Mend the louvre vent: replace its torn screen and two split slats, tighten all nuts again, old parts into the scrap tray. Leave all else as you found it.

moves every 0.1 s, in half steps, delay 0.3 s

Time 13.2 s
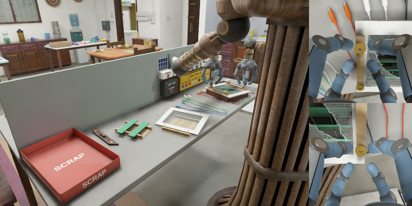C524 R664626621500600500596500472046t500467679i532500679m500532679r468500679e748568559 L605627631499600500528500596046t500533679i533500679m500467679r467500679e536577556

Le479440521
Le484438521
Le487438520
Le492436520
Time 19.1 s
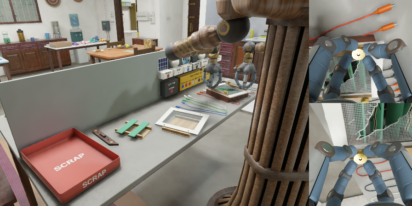C524 R664633621500600499535501594027t500477678i522500678m499524679r476500679e751556564 L605633631500600500407500536025t500521678i526505679m514476677r482502675e526556563

R500494500500554500500t500498501r499500501e495512498 L499492498500540500500t500501501i499498501m495498501r496499502
R499494498500576500500 L499494498500560500500m497499500e502480508
R501494497500592500500t500499500m500501500 L500494496500576500500
R502492499500598500500e491530491 L500494496500586500500
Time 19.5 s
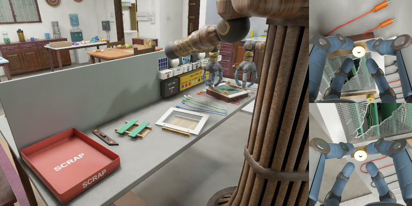C524 R665630621500600500552500586041t500470678i530500679m500530678r469500678e751556564 L605630631500600500412500548042t500531679i532501679m503470679r471500678e525554563

R501494497500598500500e489532492 L500492496502590499500m499500500
R499492498502592499500 L500492496502594499500e500474509
R500494496500584500500 L500492496500596500500e502474508
R501494497500564500500 L500492496500588500500e504480507
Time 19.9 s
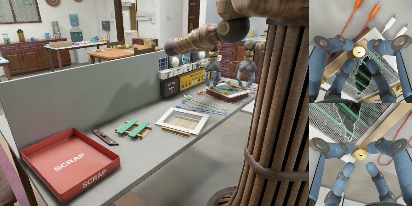C524 R665629622500600499594501533043t500469679i531500679m500531678r468500679e750561562 L605630631500600500453500588042t500531679i531500679m501469679r469500679e525549564

R502496499502544499500 L500496496500574500500e503486505
R499498498502524499500 L498496496500554500500
L501496497500536500500
L501496497500520500500
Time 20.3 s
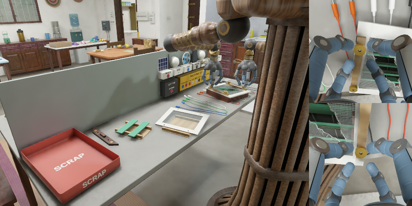C524 R665628621499600500598501478043t500468679i531500679m500531678r469500679e749567559 L605628630500600500519500598042t500531679i531500679m500469679r469500679e524544565

hold
hold
hold
hold
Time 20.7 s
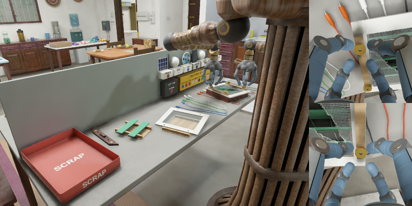C524 R665628621500600500596500471043t500468679i531500679m500531678r469500679e748569559 L605628630500600500542500591042t500531679i531500679m500469679r469500679e524542566

R501498497
hold
R502498499
hold
R501498497
hold
R501502497500502500500i499500500r501500500 L499500498500504500500i499500500
R501512497500508500500t500504499i494500498m500495498r506500498 L499500498500512500500t500499500m500501500
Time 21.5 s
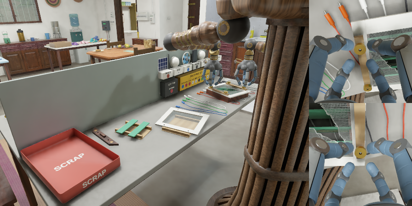C524 R665628622500600500596500472043t500468679i531500679m500531678r469500679e748568559 L605628630500600500542500591042t500531679i531500679m500469679r469500679e524542566

R500522496500510500500t500501500i499500500m501500500r501500500 L499502498500522500500
R500524496500508500500t500503499i496500498m500496499r504500498 L499506498500534500500
R501520497t500499501i503500501m500501501r498500501 L499508498500540500500
R499510498 L501508497502536499500e506498504
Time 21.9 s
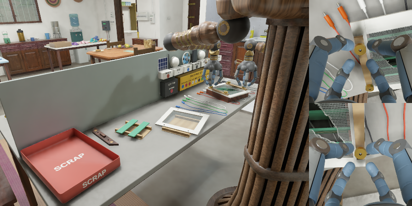C524 R665630621499600500595500468039t500470678i528500678m500529678r471500678e748569559 L605628630500600500548500588041t500531679i531500679m500469679r469500679e524542566

R499502498m500502501 L501510497502526499500
L498516496500514500500
Rt500504500i497500500m500497500r504500500 L498518496t500496500i495500500m500503500r503500500
Rt500506500i491500500m500491500r509500500 L501510497t500491500i494500500m500509500r509500500
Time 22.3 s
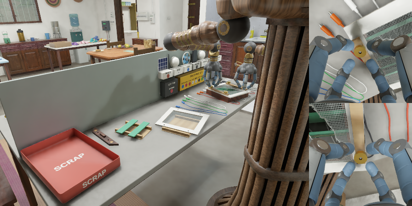C524 R665633621500600500594500466040t500470679i530500678m500529678r470500679e747572557 L605630630500600500569500572041t500530679i530500679m500470679r469500679e524542566

Rt500506500i490500500m500491500r505500500 Lt500495500i494500499m500510500r510500500
Rt500506500i495500500m500495500r505500500 Lt500495500i499500499m500505500r505500500
Rt500501499i499500499m500498499r502500499 Lt500499499i496500498m500501499r501500499
Rt500503498i496500497m500494497r506500497 Lt500496498i491500496m500504497r504500497
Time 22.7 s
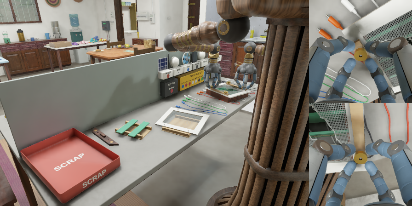C524 R665634621500600500594500466031t500474679i525500679m500525679r475500679e747572557 L605633630500600500572500569030t500524679i528500680m500475679r474500679e524543566

R499498498500494500500 L501498497500494500500i490500496
R499498498500480500500t500501499i497500498m499496497r503500498 L501498497500480500500m500504498r504500498
R500496496500464500500t500501499i497500499r503500499e502480513 L501498497500462500500t500497499i489500496m500505498r505500498
R500496496500444500500t500502499i496500498m499497498r504500498 L501498497500442500500t500497498i488498495m500506497r506501497
